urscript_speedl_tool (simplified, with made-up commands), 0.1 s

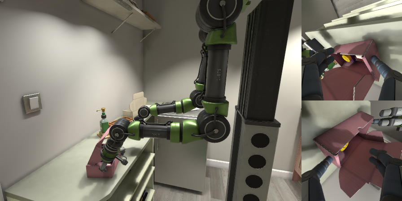R -193 447 894, -62 40 -67, 18 -77 -62, 89, tips 0 -56 145, 12 50 146, -12 50 147. L -182 462 725, -10 75 66, -60 49 -64, 89, tips 0 56 145, 12 -50 147, -12 -50 147. Base. Camera 540, 0 23 97, 100 0 0

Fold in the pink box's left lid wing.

right: speedl(in_tool([0.035, 0.021, 0.023, 0.22, -0.30, 0.16]), a=5)
right: rq_move(108)
right: set_thumb([0.000, 0.014, -0.006])
right: set_index([0.000, 0.000, 0.000])
right: set_middle([0.000, 0.000, 0.000])
left: speedl(in_tool([-0.040, 0.078, -0.027, 0.22, 0.23, 0.36]), a=5)
left: rq_move(105)
left: set_thumb([0.000, -0.011, 0.010])
left: set_index([0.000, 0.000, 0.000])
left: set_middle([0.000, 0.000, 0.000])
set_base([0.000, 0.000, 0.00])
